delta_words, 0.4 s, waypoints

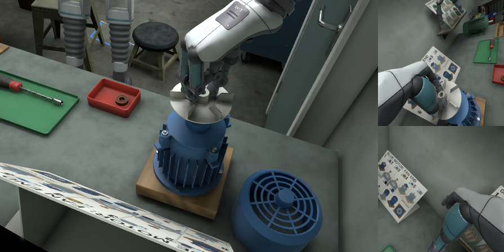R -383 257 433, 0 100 0, -4 0 -100, 119, tips 21 -14 152, 30 130 154, 6 130 155. L 68 353 409, 0 100 0, 86 0 52, 7, tips 22 -39 153, 24 -77 154, 9 -56 79. Base. Camera 621, 9 73 67, 99 -12 0

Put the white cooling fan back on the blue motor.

R right 0i500500500m500500500 L right 1 down 9 away 2 tipnear 1 tipleft 1 close 7t501485496i502516495m500501501 B500500500
